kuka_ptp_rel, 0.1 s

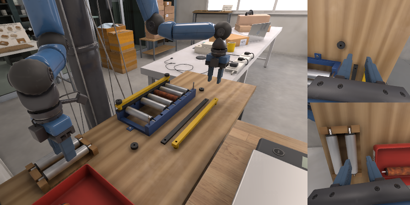R joints 33 -5 101 0 -97 51, 355 -393 81, 0 0 -100, 99 11 0, 40. L joints 10 15 79 0 -93 -101, 520 289 85, 0 0 -100, 100 -2 0, 34. Torso joints 845. Base. Camera 766 -497 435, -54 66 -52, 79 61 -4

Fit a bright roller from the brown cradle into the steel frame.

R: PTP_REL {A1 0.14, A2 -0.82, A3 0.71, A4 -0.02, A5 0.03, A6 2.20}
L: PTP_REL {A1 0.03, A2 -0.03, A3 0.06, A4 0.01, A5 -0.01, A6 -0.03}
